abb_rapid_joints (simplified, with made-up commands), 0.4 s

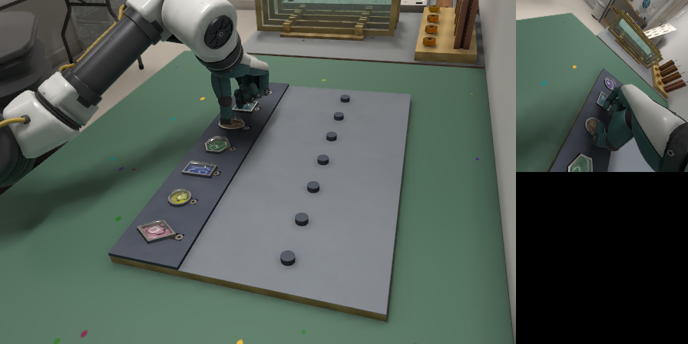R joints 17 33 111 60 -89 -33, 471 -283 24, 0 0 -100, 62 78 0, 16, tips 16 25 105, 17 69 107, 7 44 74, -10 40 66, -22 39 59. Torso joints 285. Base. Camera 308 -923 380, 23 78 -59, 94 -34 -8
MoveAbsJ [17.2,33.4,111.5,59.8,-89.3,-32.5], v10, fine, tool0;
g_MoveTo 16.2;
Set_thumb [16.5,25.3,105.3];
Set_index [17.0,69.3,107.4];
Set_middle [6.6,43.8,73.8];
Set_ring [-9.9,40.0,65.8];
Set_little [-21.7,39.4,59.1];
Set_torso [285.3];
Set_base [0.0,0.0,0.0];

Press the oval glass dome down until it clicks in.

MoveAbsJ [16.5,32.1,109.6,58.6,-88.1,-34.7], v30, fine, tool0;
g_MoveTo 16.8;
Set_thumb [17.5,24.3,106.3];
Set_index [17.1,69.3,107.3];
Set_middle [6.6,43.6,73.6];
Set_ring [-10.0,40.2,65.0];
Set_little [-21.5,39.3,59.2];
